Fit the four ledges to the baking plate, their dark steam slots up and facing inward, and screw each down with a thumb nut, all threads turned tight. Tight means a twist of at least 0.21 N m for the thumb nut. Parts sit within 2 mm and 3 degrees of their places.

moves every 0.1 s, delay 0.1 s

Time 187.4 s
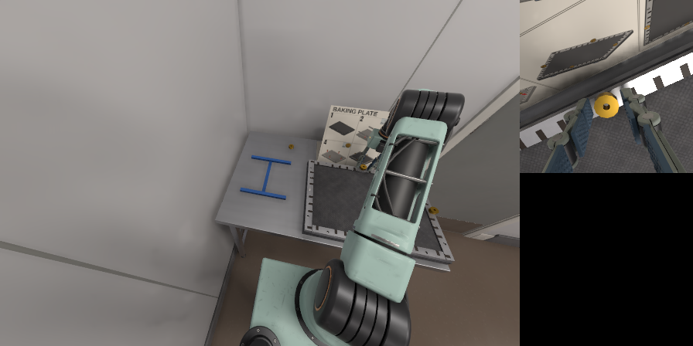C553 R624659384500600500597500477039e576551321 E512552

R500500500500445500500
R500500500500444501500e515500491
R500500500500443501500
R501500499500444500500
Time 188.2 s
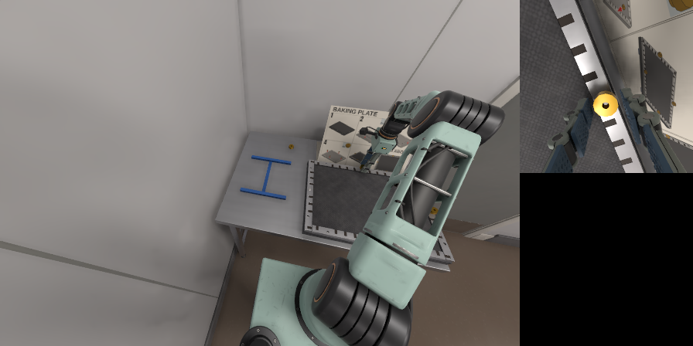C553 R624659384500600500512500599039e586551314 E512552

R500500500500443500500
R501500500500444500500
R500500500500444501500
R500500500500444501500
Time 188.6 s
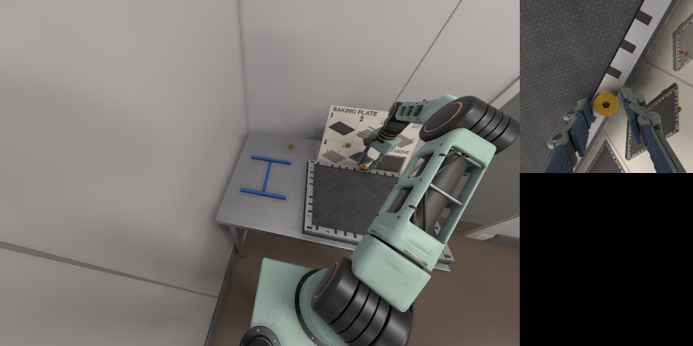C553 R624659384500600500442500581039e590552312 E512552

R500500500500444500500
R499500500500444500500e512506493
R500500500500444500500
R501500500500445501500
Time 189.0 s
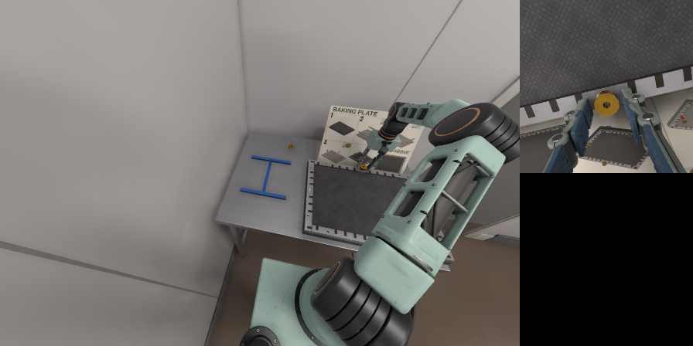C553 R624659384500600500400500500039e596555308 E512552

R499501500500444501500
R500501500500443500500
R500500500500443500500
R500500500500443500500e510509494
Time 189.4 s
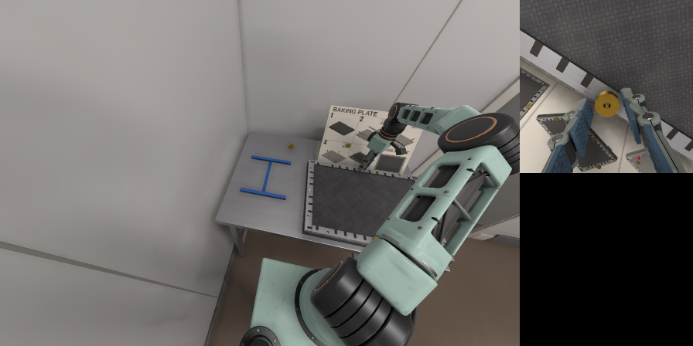C553 R624659384500600500434500425039e599557306 E512552

R500500500500444500500
R500500500500444500500
R500500500500448501500
R500500500500467500500
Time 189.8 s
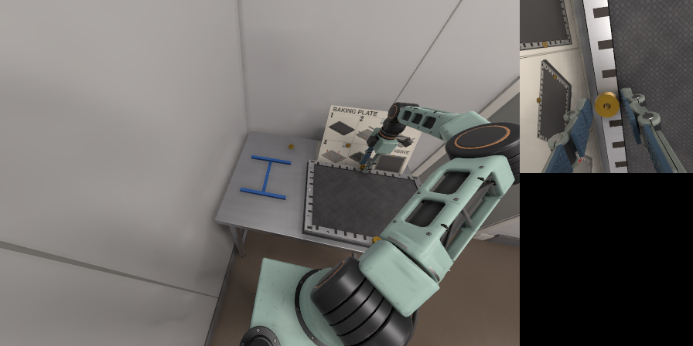C553 R624659384500600500501500400039e602560304 E512552

R500500500500489500500
R499500500500498500500
hold
R501500500500500500461
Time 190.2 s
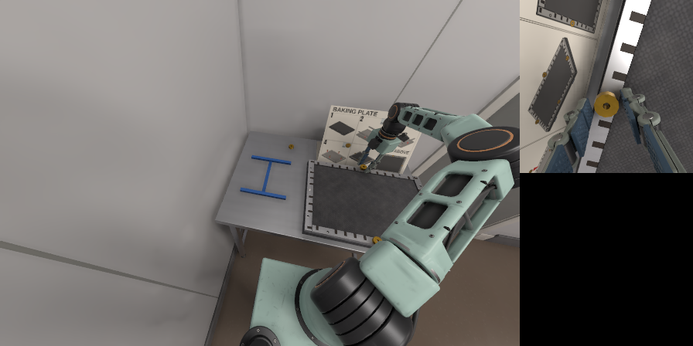C553 R624659384500600500531500405039e603561303 E512552

hold
hold
hold
hold
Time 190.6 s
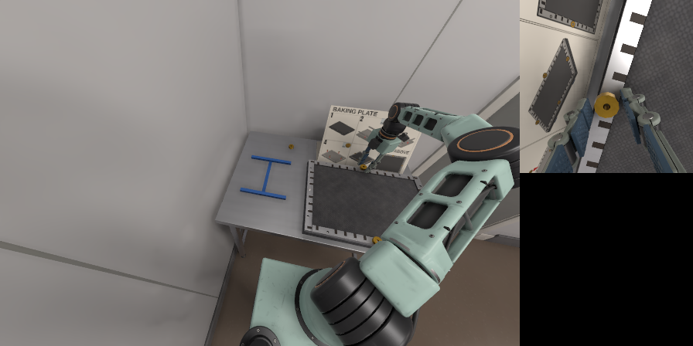C553 R624659384500600500531500405039e603561303 E512552

hold
hold
hold
R500500500500504500500
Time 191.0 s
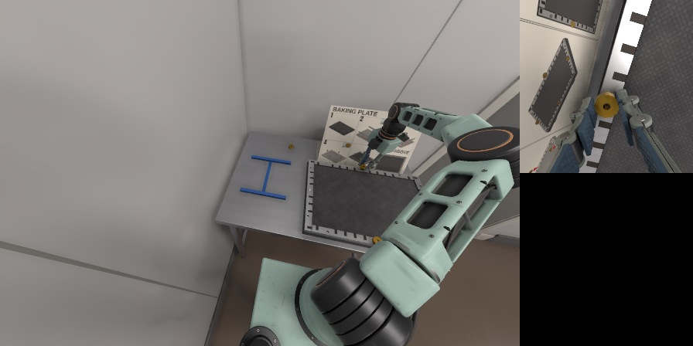C553 R624659384500600500531500405027e603561303 E512552

R499500500500524500500
R499501500500545500500e495495504
R499501500500554500500
R499501500500556500500
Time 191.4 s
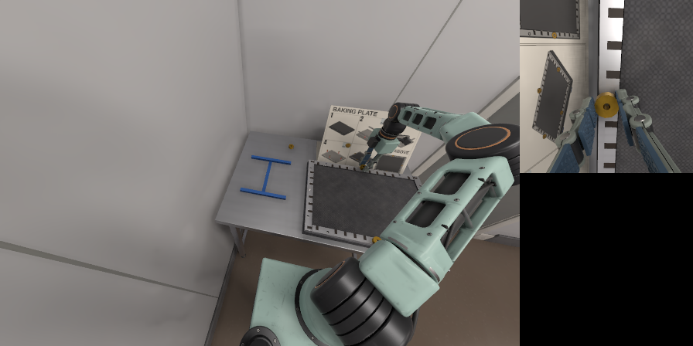C553 R624659384500600500497500400027e602560304 E512552

R499501501500556499500e493494505
R499501501500556499500
R500501501500555500500
R500501501500557500500
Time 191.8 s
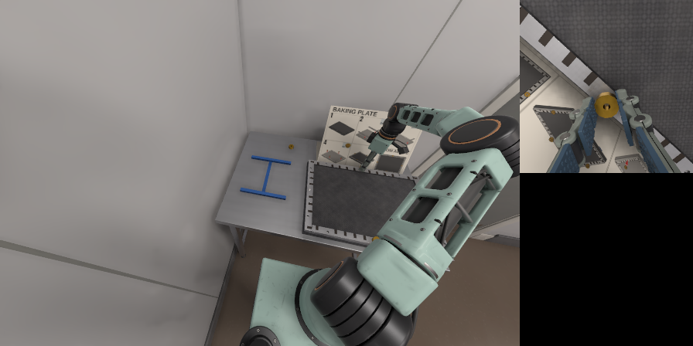C553 R624659384500600500417500444027e598556307 E512552

R500501502500557500500
R500501502500556499500
R501501502500556499500
R501501502500557499500e491496506
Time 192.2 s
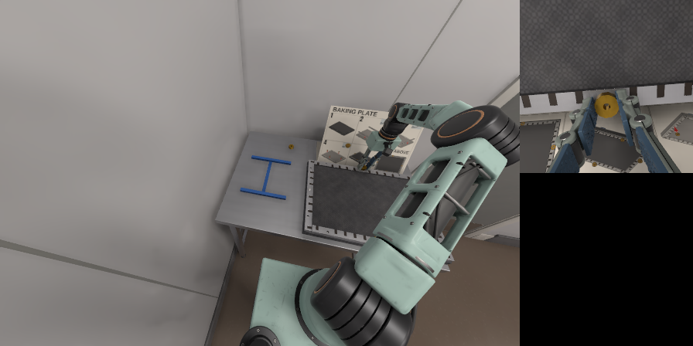C553 R624659384500600500403500525027e593553310 E512552

R501501502500557499500
R501501501500556499500
R501501501500556499500
R502501501500557499500
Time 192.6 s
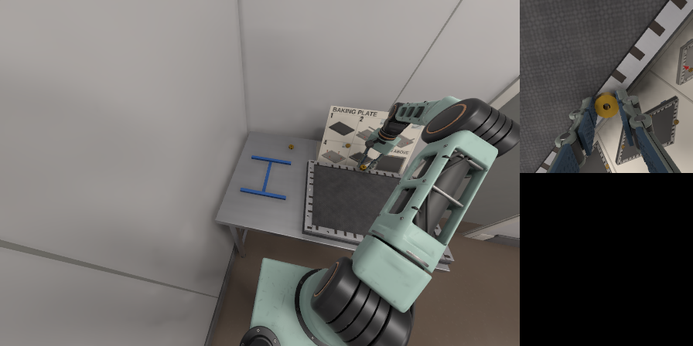C553 R623659384499600500445500584027e590552312 E512552

R502501501500557499500
R502501501499556499500e490500507
R502501500499556499500
R502501500499556499500
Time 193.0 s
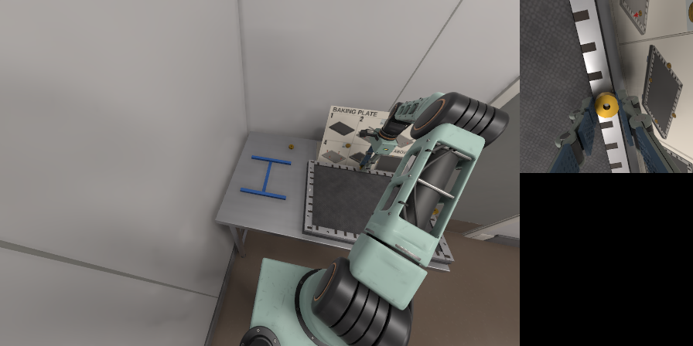C553 R623659384499600500537500593027e584551316 E512552

R502500500499556499500
R502500500499557499500
R501500499499557499500
R501500499499557499500
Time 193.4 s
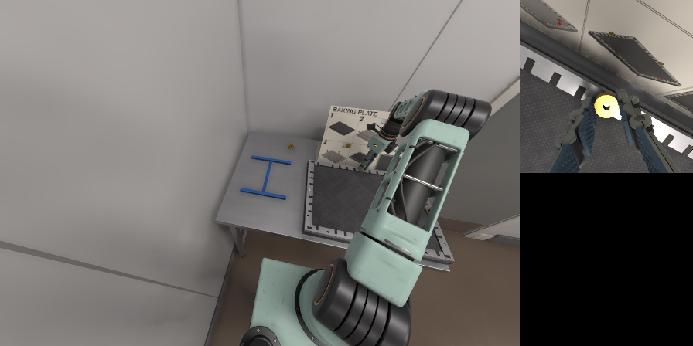C553 R624659384499600501590500544027e580550318 E512552

R501500499499556499500e490502507
R501500499499552499500
R500500499499532499500
R500500499499512500500
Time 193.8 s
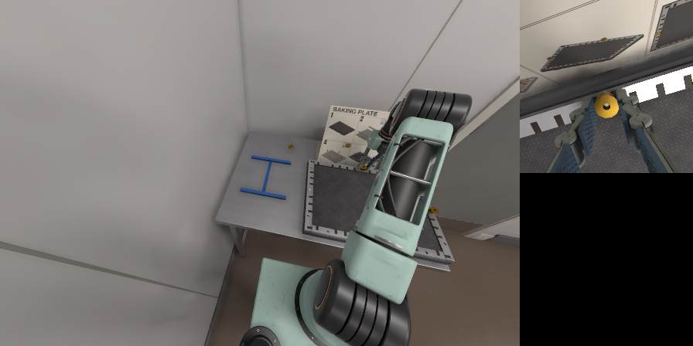C553 R624659384500600501593501464027e575551321 E512552

hold
hold
R500500499499499500512
hold
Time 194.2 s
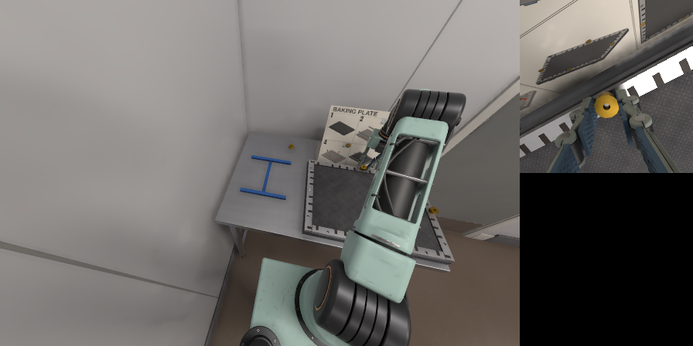C553 R624659384500600501589501454027e575551322 E512552

hold
hold
R500500501500496500500
R500500501500476500500
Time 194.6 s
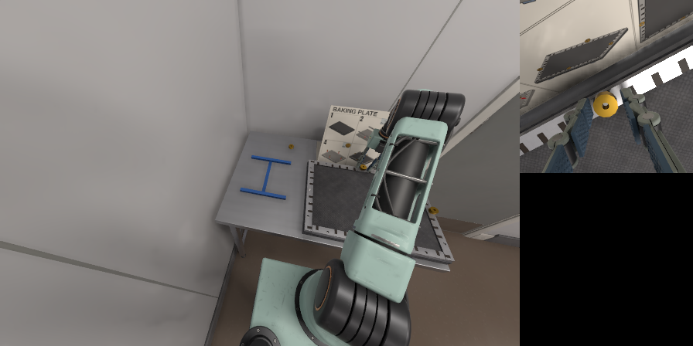C553 R624659384500600500589500455039e575551322 E512552

R500500500500455500500
R500500500500445500500
R499500500500444501500
R500500500500443501500
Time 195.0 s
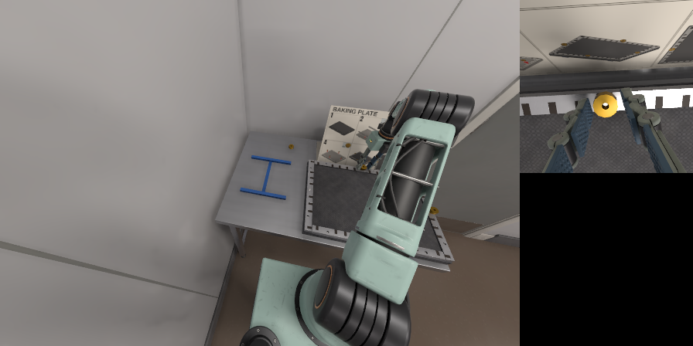C553 R624659384500600500598500519039e579551319 E512552

R500500500501442501500e515499490
R500500500501443500500
R500500500500443500500
R500500500500443500500
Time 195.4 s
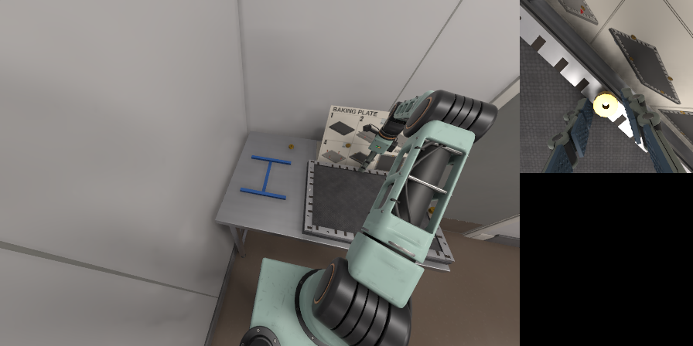C553 R624659384500600500549499587039e584551316 E512552

R500500500500443501500
R500500500500443501500
R500500500500444500500e514504492
R500500500500444500500
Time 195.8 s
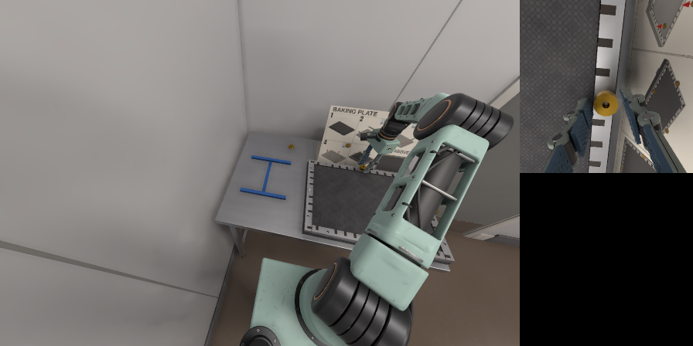C553 R624659384500600500467500594039e589552312 E512552

R501500499500442501500
R500500500500443501500
R500500500500442500500
R500500500500443500500
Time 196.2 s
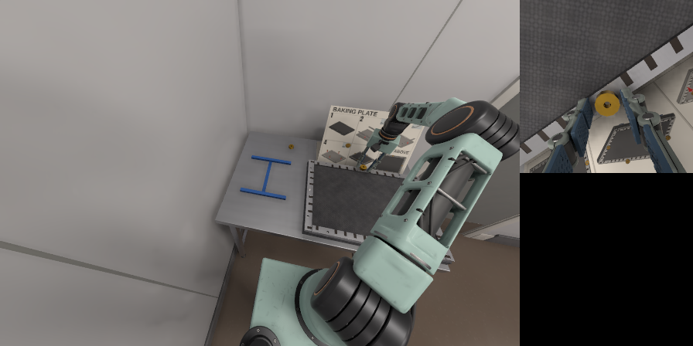C553 R624659384500600500411500546039e593553310 E512552

R500500500500443500500
R500500500500443500500e512508493
R499501500500443500500
R500501500500444501500
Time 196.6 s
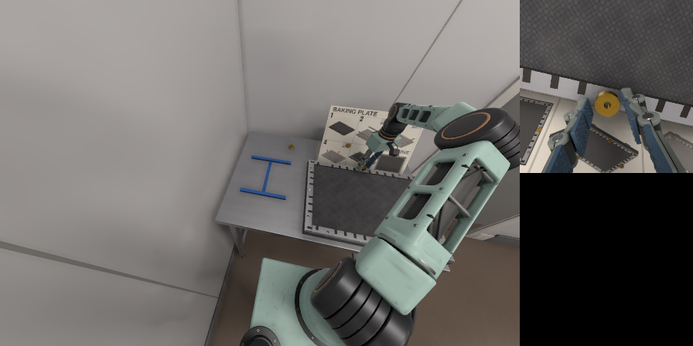C553 R624659384500600500412500453039e598556306 E512552

R500500500500447501500
R500500500500467500500
hold
hold
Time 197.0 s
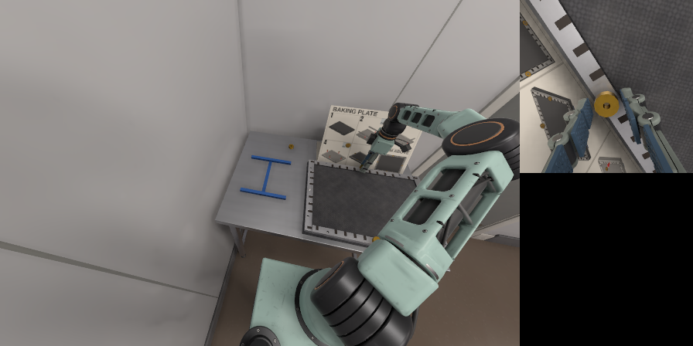C553 R624659384500600500455500411039e600558305 E512552

R501500500500500500500
hold
R500500500
R500500500500500500461
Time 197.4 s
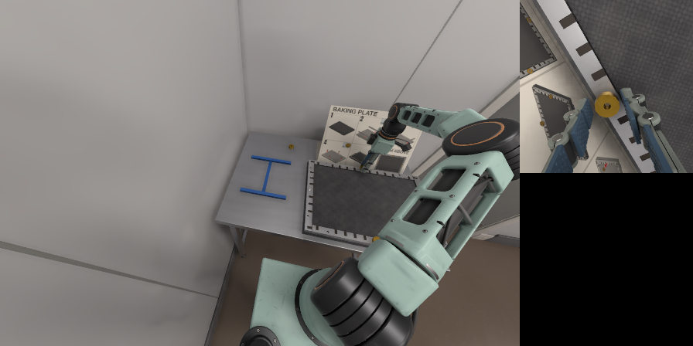C553 R624659384500600500455500411039e600558305 E512552

hold
R500500500
hold
hold
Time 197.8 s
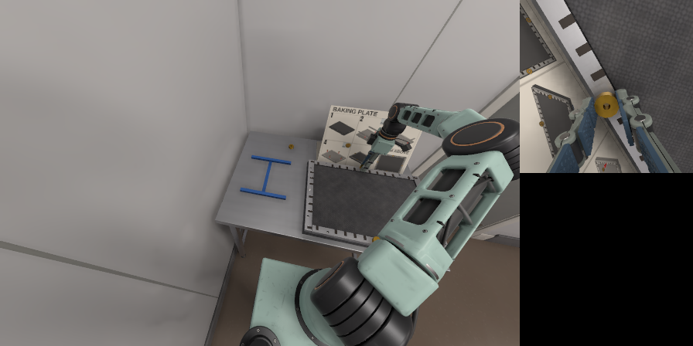C553 R624659384500600500455500411027e600558305 E512552

hold
R500500501500505500500
R500500500500525500500
R500500500500546500500
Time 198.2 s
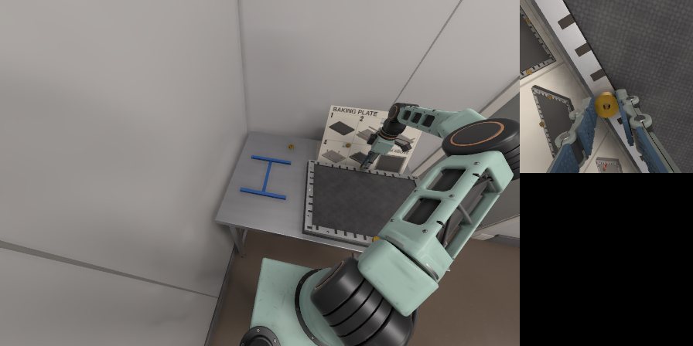C553 R624659384500600500449500414027e599558306 E512552

R500501500500557499500e493494505
R500501501500560499500
R500501501500559499500
R500501501500559499500
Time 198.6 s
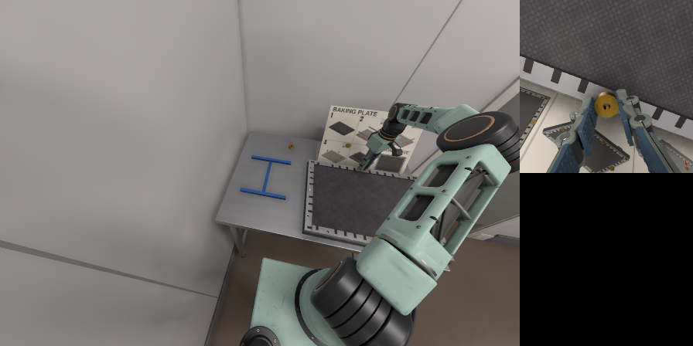C553 R624659384500600500402500481027e596555308 E512552

R501501501500558499500
R501501501500558499500
R501501501500559499500e490496506
R501501501500560499500
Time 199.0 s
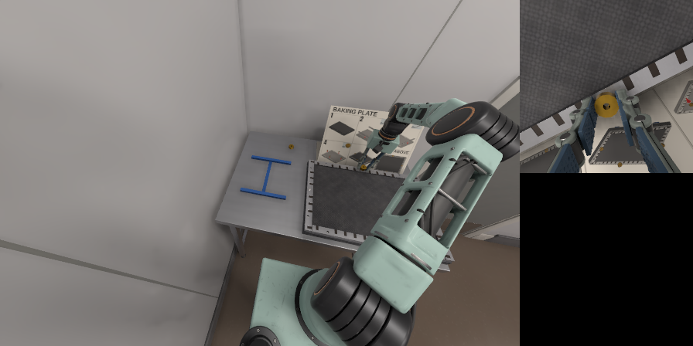C553 R624659384499600500416499554027e592553311 E512552

R501501501500559499500
R501501501499559499500
R502500500499559499500
R502500500499558499500
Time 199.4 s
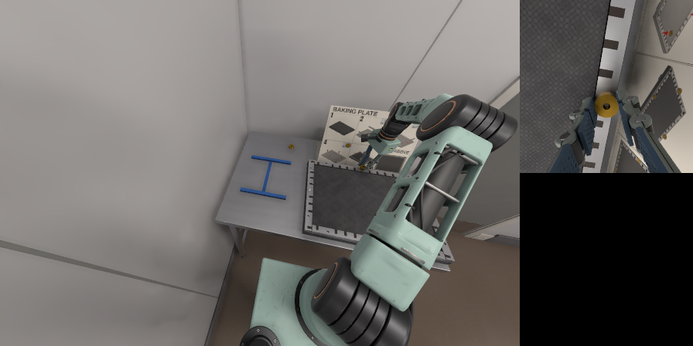C553 R624659384499600500500500600027e586551315 E512552

R501500500500554499500e491497506
R500500500500547499500
R500500500500541499500
R500500500500536499500
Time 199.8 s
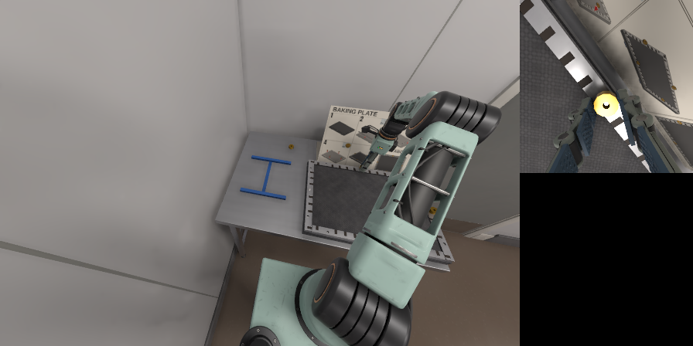C553 R624660384500600500567500574029e582551317 E512552

R500500501500534499500
R500500501500533499500
R500500501500533500500
R501500500500531500500
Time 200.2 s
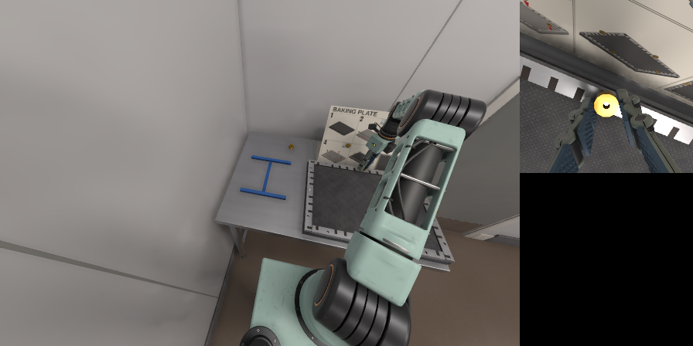C553 R624660384500600500594500533029e579551319 E512552

R501500500500520499500
hold
hold
hold
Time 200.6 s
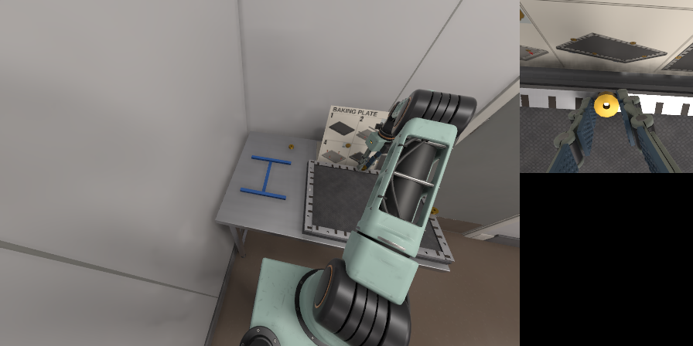C553 R624660384500600500599500510029e578551320 E512552

R501500500500500500517
hold
hold
hold
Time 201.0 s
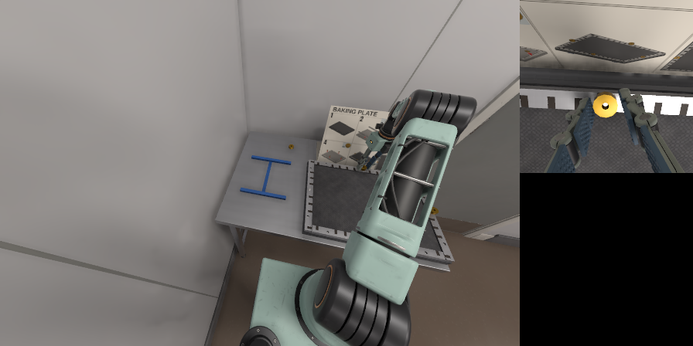C553 R624659384500600500599500510040e578551320 E512552

hold
hold
R498493500500498500500
R496481501500495500500
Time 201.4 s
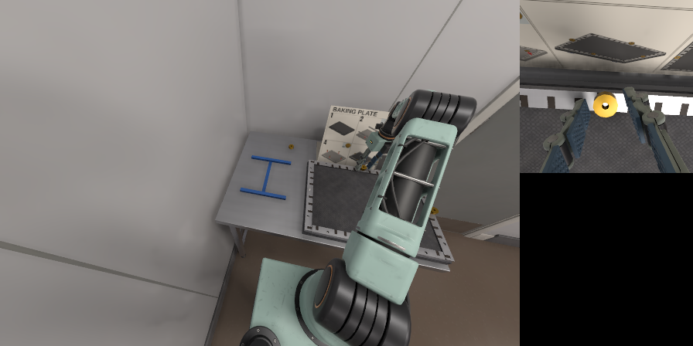C553 R624659384500600500599500511046e577550320 E512552

R490476503501484500500
R482482506502468498500e496480489
R475490507504456496500e494477488
R471495508505452494500e491475486
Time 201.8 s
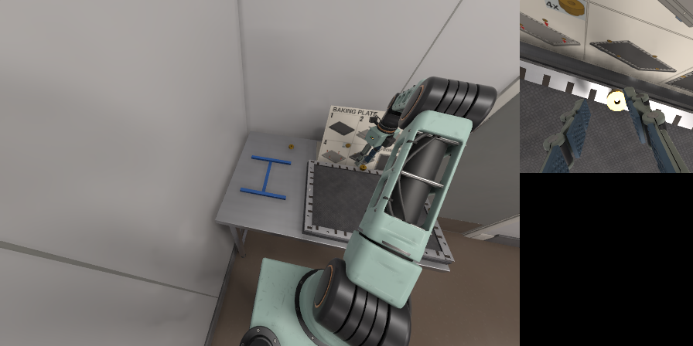C553 R616651386503600504586496552046e575542315 E512552

R470496507507452491500
R471497506508452489500
R471496504509452487500
R470496504509453485500
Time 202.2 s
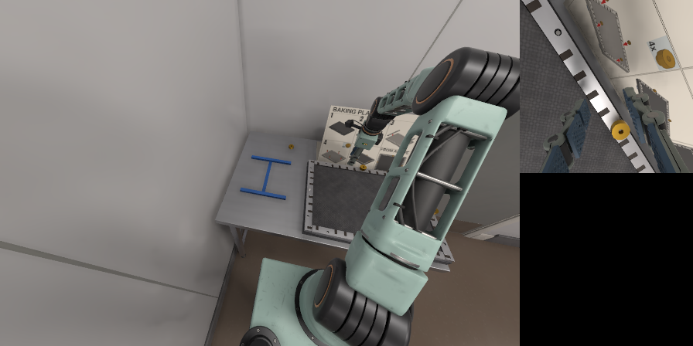C553 R604649389512597521528477593046e570530308 E512552

R470496504508454483500
R469497504507455481500
R470497505506455479500
R470497505504455478500
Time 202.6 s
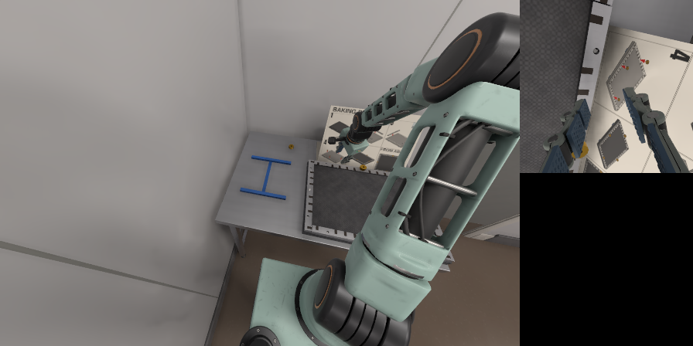C553 R592648391517590539463469588046e565524304 E512552

R470497506502456478500
R471498508500456478500
R471499510497456477500
R473500511495457476500
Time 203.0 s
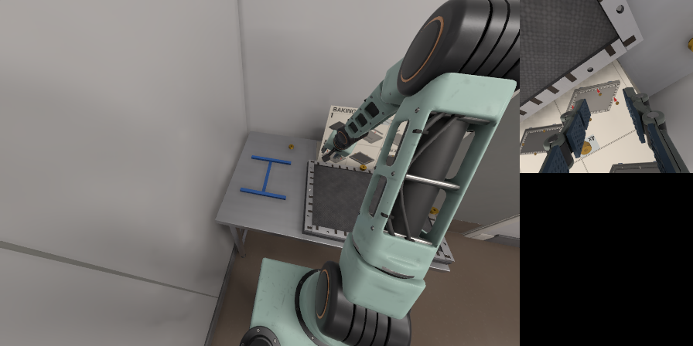C553 R577647394515583553406495534046e551520305 E512552

R474501512493458476500
R474502515491457476500
R477502517490458477500e544512501
R480501519489458478500e551519502
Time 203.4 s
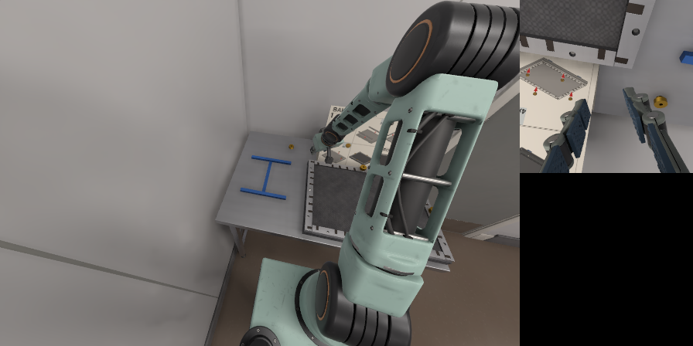C553 R568648399512585551406527478046e552521306 E512552

R481501520489458480500e541524508
R478503521488457481500e529528515
R479503523487455480500e521532520
R481504524487455480500
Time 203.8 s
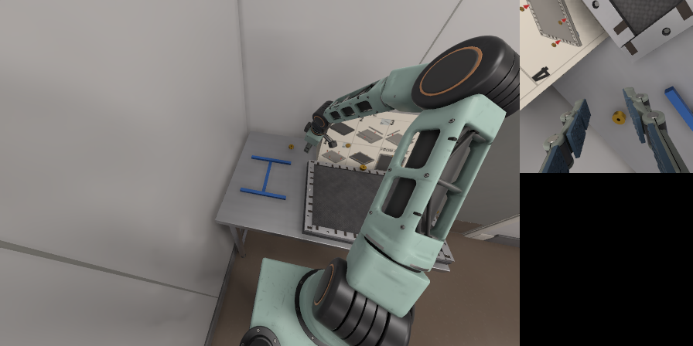C553 R558648410510591541458541419046e571535312 E512552

R481504525488454481500
R481504526488454482500
R482503526489453483500
R482503526490452484500
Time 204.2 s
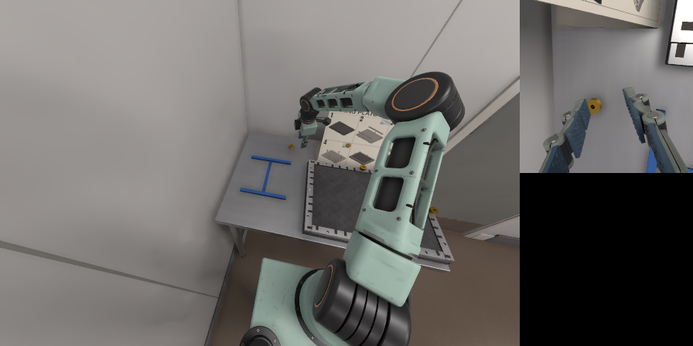C553 R550650421510595529530525408046e570550323 E512552

R483505525491453485500
R484510525492455487500
R487516521495462489500e485533518
R491519515497472492500e489527512
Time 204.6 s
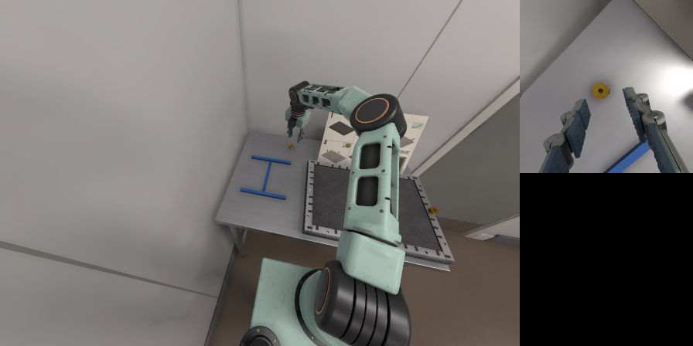C553 R544653430511596524579506439046e564561331 E512552

R495516510499483495500
R498508505500492498500
hold
hold
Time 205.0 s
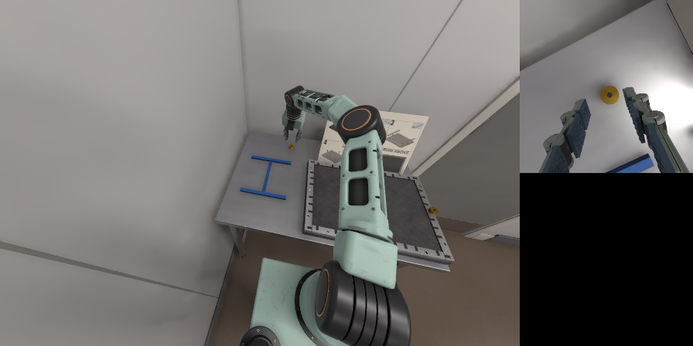C553 R543659433512596524591499458046e560570335 E512552

hold
R501510501501501500500
R503520502501502500500
R503527503
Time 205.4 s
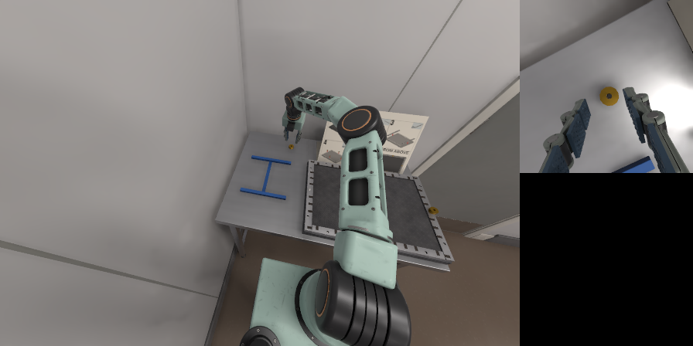C553 R543661433512596525590500457046e560570335 E512552

R503527503500501500500
R502522503
R501515502
R501507501
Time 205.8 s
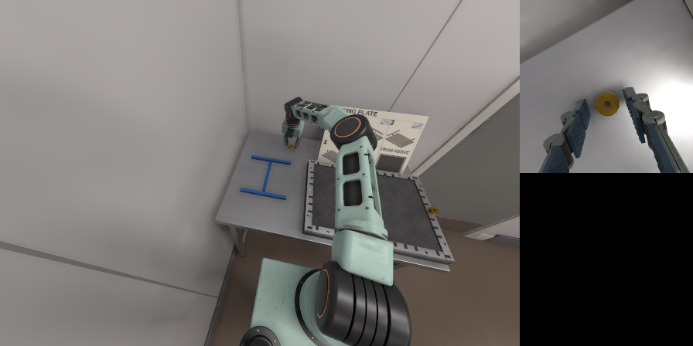C553 R544672435512596525590500456046e559577337 E512552

hold
hold
R500500500
R500500500500500500460
R500500500500500500460
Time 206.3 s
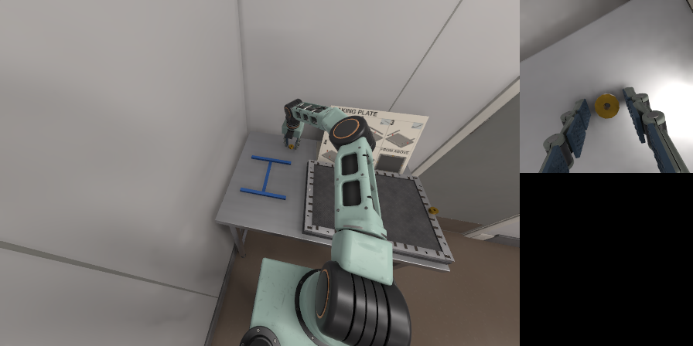C553 R544673435512596525590500456046e558578337 E512552

R500500500500500500460
R500500500500500500463
hold
hold
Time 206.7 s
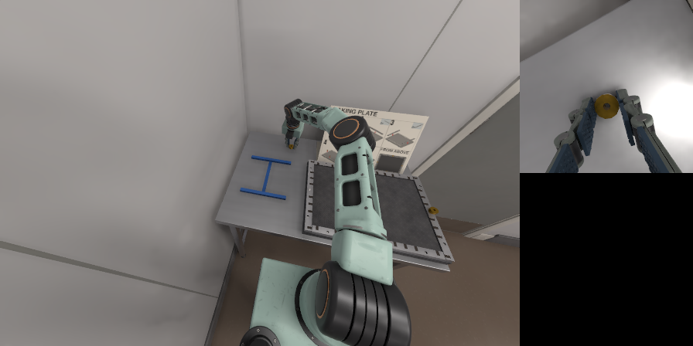C553 R544673435512596525590500456029e558578337 E512552

R500498500
R500487500
R500472500
R500456499
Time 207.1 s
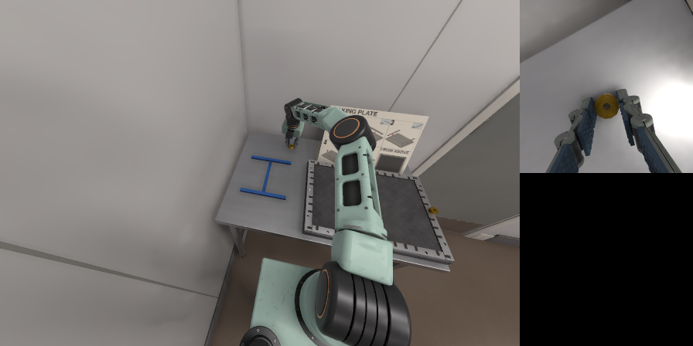C553 R544671435512596525590500456028e558577337 E512552

R501450494e508472491
R502462480502501501500
R503481465504502502500
R504490456505501503500
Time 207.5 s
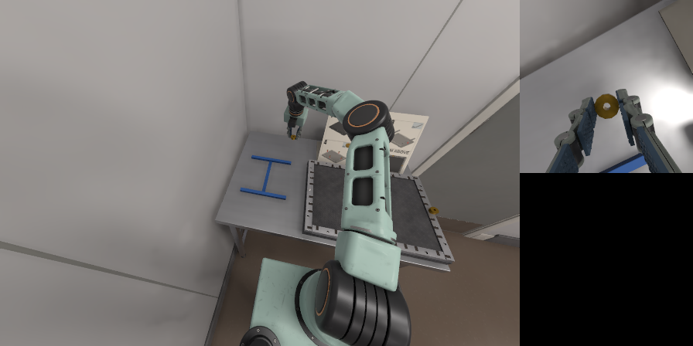C553 R544652429512595528589502455028e567558328 E512552

R505494451507500505500
R505497448510501506500e528454457
R506498442511501506500e519454454
R505498438509501505500e507454455
